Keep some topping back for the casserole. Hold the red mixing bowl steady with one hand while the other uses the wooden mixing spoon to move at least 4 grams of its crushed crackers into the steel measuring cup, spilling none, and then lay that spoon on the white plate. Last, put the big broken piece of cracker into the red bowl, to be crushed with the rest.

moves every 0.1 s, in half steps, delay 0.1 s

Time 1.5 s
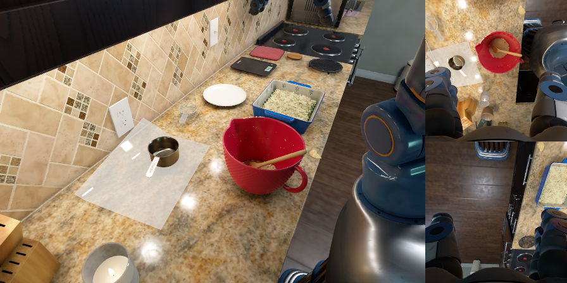C542 R658526408500600500414500551115t500428616i515570617m485570617e667495335 L534530388500600500586500449115t500572616i515429617m485429617e559485315

hold
R500504500 L500504500
R500516500e500518500 L500516500e500518500
R500532500e500536500 L500532500e500536500
R499546498e502542499 L500546500e500544500
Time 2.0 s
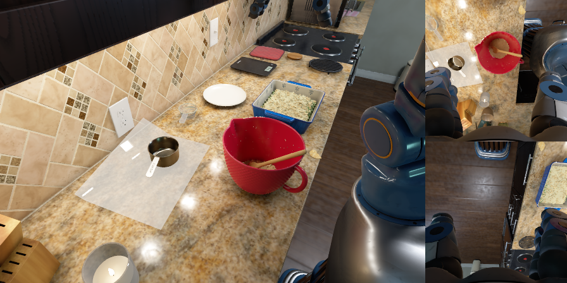C542 R658529408500600500414500551115t500428616i515570617m485570617e667496335 L534532388500600500586500449115t500572616i515429617m485429617e559487315

R499550498e502538496 L500550500e502542499
R500546500e500540497 L499546498e502540499
R500540500e500540500 L499542498e499540498
R500538500e500540500 L500538500e499540498
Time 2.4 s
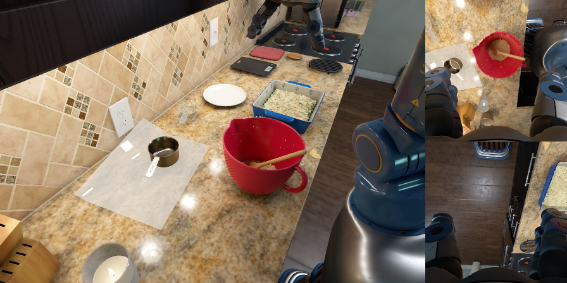C542 R658539408500600500414500551115t500428616i515570617m485570617e667505334 L534543388500600500586500449115t500572616i515429617m485429617e559496315

R500538500e500540500 L500536500e500540500
R500536500e500540500 L500536500e500540500
R499528498e497542502 L500528500e501540502
Re497528502 L499512498e501524502
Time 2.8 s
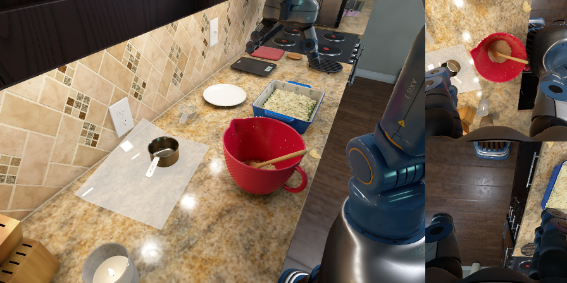C542 R658548408500600500414500551115t500428616i515570617m485570617e667514334 L534551388500600500586500449115t500572616i515429617m485429617e559505315

hold
L502500499
R502502499
hold
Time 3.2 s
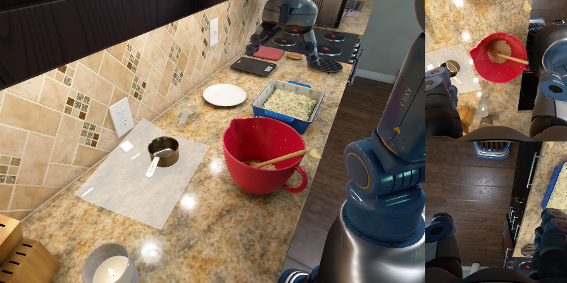C542 R658548408500600500414500551115t500428616i515570617m485570617e666518335 L534552388500600500586500449115t500572616i515429617m485429617e559508315

R498502501t500501500i500498500m500498500 Lt500499500i500502500m500502500
R486504498498506501500t500507500i500492500m500492500 L500504497502506499500t500492500i500508500m500508500
R472508496497512502500t500512500i500488500m500488500 L499508493504514495500t500488500i500512500m500512500
R455514494495520504500t500511499i500489499m500489499 L501514489505520494500t500489500i500511500m500511500
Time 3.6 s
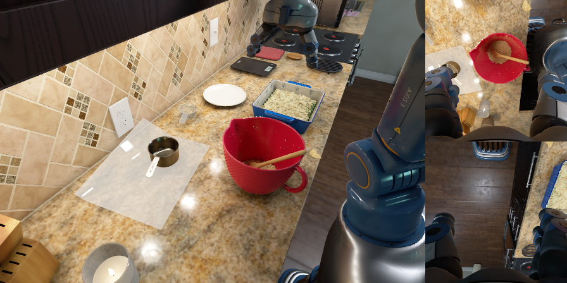C542 R656549408499600499416500554110t500432617i515565618m485565618e666517335 L535553388501600501584500446111t500568616i515434618m485434618e559508315

R442520494494526505500t500510499i500490499m500490499 L502518486507526492500t500490499i500510499m500510499
R435522492492530506500t500511499i500489499m500489499 L503518485508528491500t500489500i500511500m500511500
R433524492492532506500t500512500i500488500m500488500 L503518485510530490500t500489500i500511500m500511500
R433522492492532506500t500512500i500488500m500488500 L502520483508530491500t500489500i500512500m500512500
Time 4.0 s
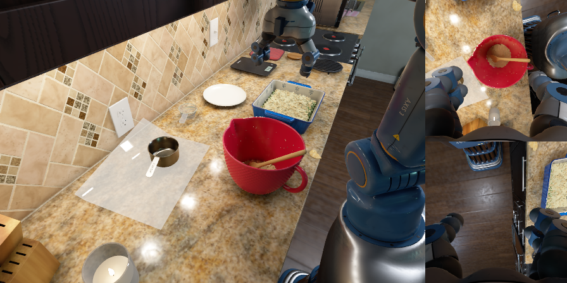C542 R643553406495600495428500570084t500445616i515552617m485552617e662518336 L535556385508600505572498430085t500555616i515447618m485447618e557510310

R434522493492530506500t500512500i500488500m500488500 L502520483508530491500t500489500i500511500m500511500
R432522494492530506500t500512500i500488500m500488500 L503520485508532491500t500489500i500512500m500512500
R431524493492532506500t500512500i500488500m500488500 L503520485507532489500t500488500i500512500m500512500
R433522492492532506500t500512500i500488500m500488500 L503520485507530489500t500488500i500512500m500512500
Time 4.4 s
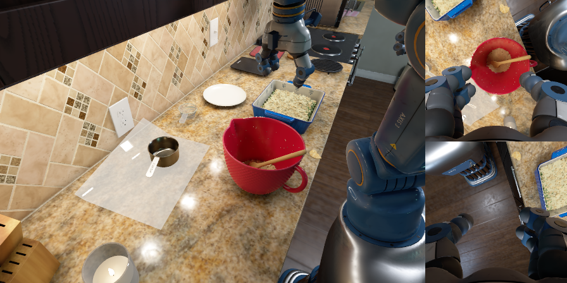C542 R628558405489599491447502585058t500459616i515539617m485539617e657518337 L536561381516598509552499415060t500542616i515460618m485460618e553514304

R433522492492530506500t500510500 L502520483508530491500t500487500i500513500m500513500
R434522493492530506500t500505499i500496499m500496499 L502520483508530491500t500487500i500513500m500513500
R434522493493530508500t500501500i500499500m500499500 L503520485508530491500t500495499i500504499m500504499
R434524493493532508500t500501500i500499500m500499500 L503520485508530491500t500498499i500503499m500503499
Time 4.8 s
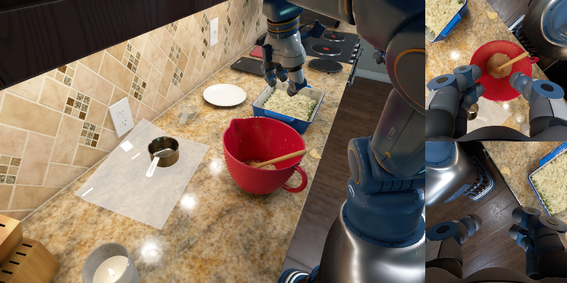C542 R613564403482598488468506595039t500469616i515530617m485530617e651519338 L536566378526596510531501405033t500528617i515473618m485473618e548518300

R433522492492532506500t500507498i500494499m500494499 L503520485508530491500t500497499i500502499m500502499
R433522492492530506500t500501500i500499500m500499500 L503520485507532489500t500491497i500507498m500507498
R431522493492530506500t500502500i500499500m500499500 L503520485507532489500t500499500i500501500m500501500
R432522494492532506500t500506499i500495499m500495499 L503520485508530491500t500499500i500501500m500501500
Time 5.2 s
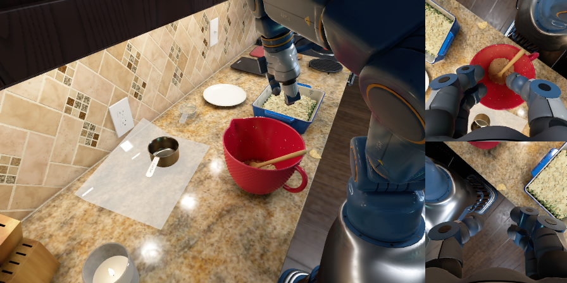C542 R598569402475596487491511599033t500472615i515528617m485528617e646520339 L537570374535593508508506400025t500524615i515476617m485476617e542523296

R434522493492532506500t500499500i500501500m500501500 L503520485508530491500t500495498i500504498m500504498
R434522490492530506500t500504499i500497499m500497499 L502520483508530491500t500501501i500499501m500499501
R433524492493530508500t500498501i500500501m500500501 L501522484507530489500t500497499i500502499m500502499e465534491
R433522492493530508500 L502526486507530487500t500495498i500505499m500505499
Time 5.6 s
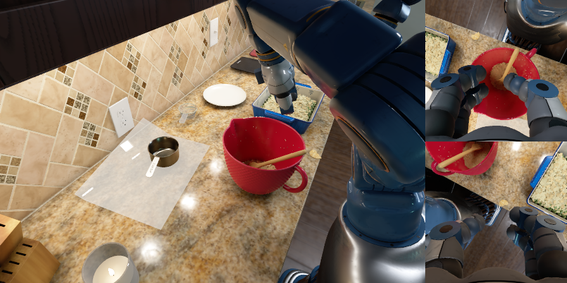C542 R583574400468594488514517597030t500474615i515526616m485526616e640521339 L538575371543590505486512402022t500522615i515478616m485478616e536529294

R433522492494532505500 L502532486506530485500t500501501i500499501m500499501
R431524493494532505500 L497542487503528485500t500500501i500501500m500501500
R431528493492530506500 L496552488501524482500t500504502i500498501m500498501
R431536493492528506500 L492562493496518478500
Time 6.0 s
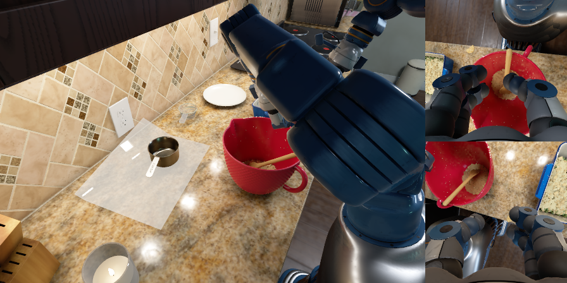C542 R568579398461592492537523590031t500473616i515527618m485527618e633523338 L538583368554584498466519408020t500521615i515479616m485479616e527537294

R431544493495526506500 L490568497492512476500
R439554494495518504500 L487568500490506477500
R452558494497512502500 L486564501490502480500e458540528
R468548497 L490552503491500485500e464538523
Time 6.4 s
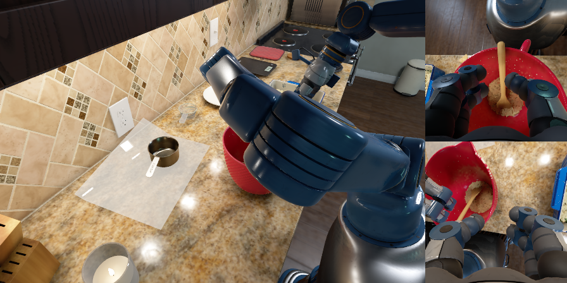C542 R554590397457590495550529582031t500472616i515526618m485526618e625527339 L535598367568572488463520409023t500523616i515478617m485478617e518544299

R480534498 L494538502493500491500
R490518497 L497520500496500495500
hold
L500500500
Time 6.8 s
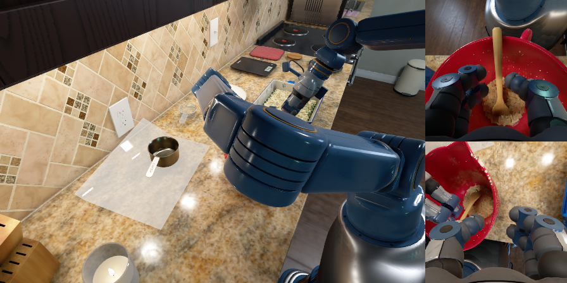C542 R550597396457590495551529581031t500472616i515526618m485526618e622530340 L534605368573567485464518409023t500524616i515478617m485478617e512550303

L500500500
R500502500t500502500i500497500m500497500
R494512499t500505500i500495500m500495500
R489524499500502500500i500495500m500495500
R486530498t500505500i500494500m500494500
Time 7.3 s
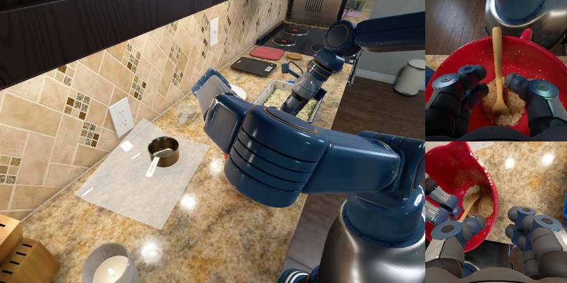C542 R550598396457590495551529581026t500475616i515524618m485524618e621531341 L534605368573567485464518409023t500524616i515478617m485478617e512551303

R486532498t500505500i500494500m500494500
R487528500t500505500i500494500m500494500
R489526499t500505500i500494499m500494499
R489524499t500505500i500494500m500494500
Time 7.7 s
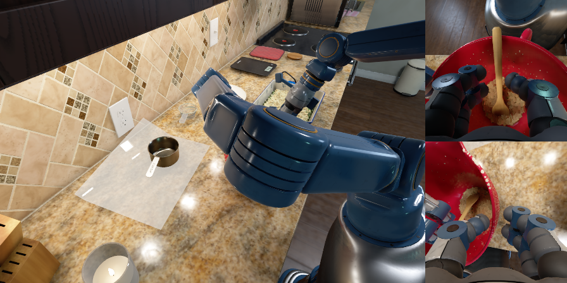C542 R546605396457590496552529580015t500480616i515518618m485518618e619533342 L534605368573567485464518409023t500524616i515478617m485478617e512550303

R490522497t500499500i500493502m500493502
R494512499t500499500i500493503m500493503
Rt500498500i500492500m500492500
hold
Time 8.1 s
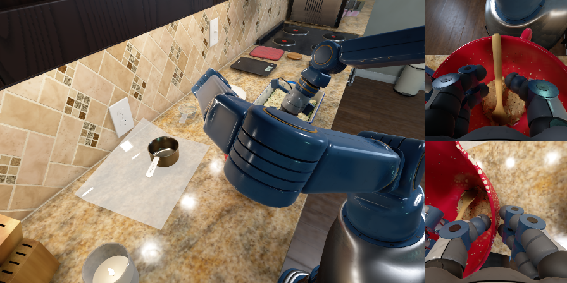C542 R545609396457590496552529580009t500481616i515513621m485513621e617536343 L534605368573567485464518409023t500524616i515478617m485478617e512550303

Rt500502499i500497498m500497498
Rt500505498i500497498m500497498
R500500500t500509496i500495497m500494496
Rt500509495i500494496m500493495
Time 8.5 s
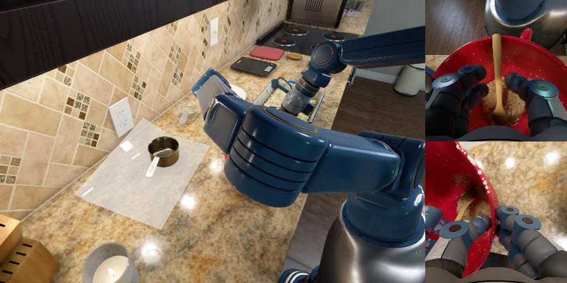C542 R545609396457590496552529580002t500483615i515507619m485509619e617536343 L534605368573567485464518409023t500524616i515478617m485478617e512550303

Rm500493496
Ri500494497m500492496
hold
hold
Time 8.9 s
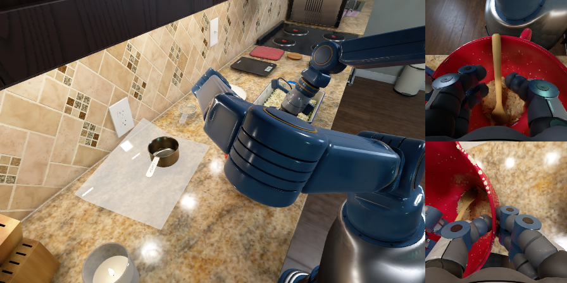C542 R545609396457590496552529580000t500485614i515507618m485508619e617536343 L534605368573567485464518409023t500524616i515478617m485478617e512551303

hold
R499498498
hold
hold
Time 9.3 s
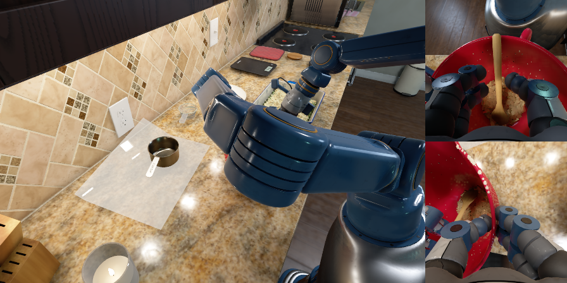C542 R545609396457590496552529581000t500485614i515506618m485508619e617536343 L534605368573567485464518409023t500524616i515478617m485478617e512551303

hold
hold
hold
hold
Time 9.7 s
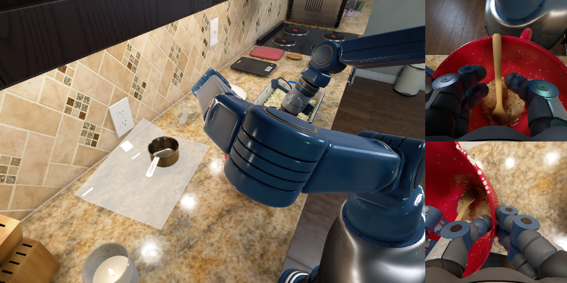C542 R545609396457590496552529581000t500485614i515506618m485508619e617536343 L534605368573567485464518409023t500524616i515478617m485478617e512551303

hold
hold
hold
hold
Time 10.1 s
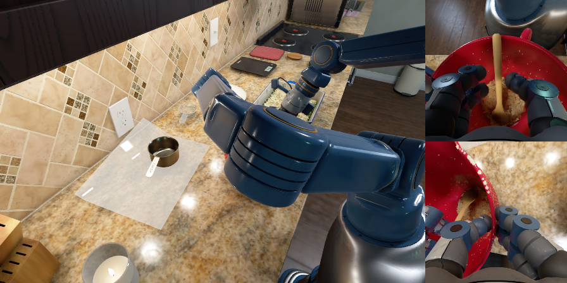C542 R545609396457590496552529581000t500485614i515506618m485508619e617536343 L534605368573567485464518409023t500524616i515478617m485478617e512550303

hold
hold
hold
hold
